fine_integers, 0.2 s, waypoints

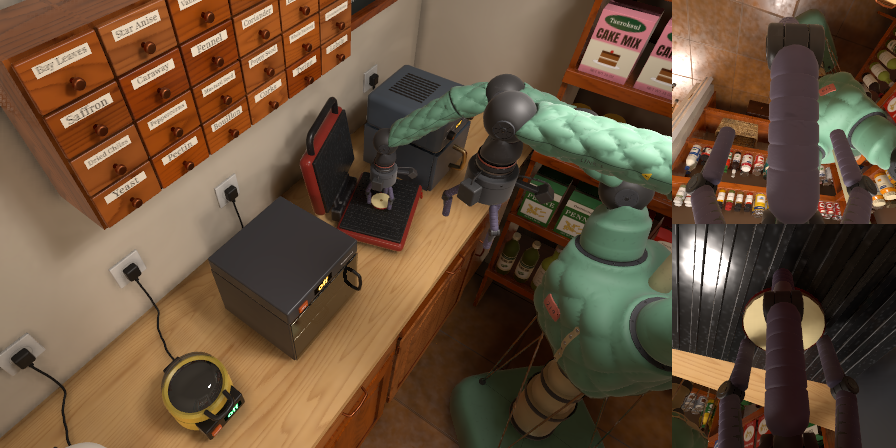R 551 -521 85, 0 0 -100, 48 -88 0, 68. L 495 -22 529, 0 0 -100, 0 -100 0, 102. Camera 825 517 1204, -8 -65 -76, -99 13 -1
55052,-52110,8524,-30412,-7747,51,6763,49490,-2233,52902,-31398,5,20,10199

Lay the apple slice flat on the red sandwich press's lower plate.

55146,-52937,6924,-30482,-7783,26,6541,49467,-2167,52914,-31406,11,13,10200
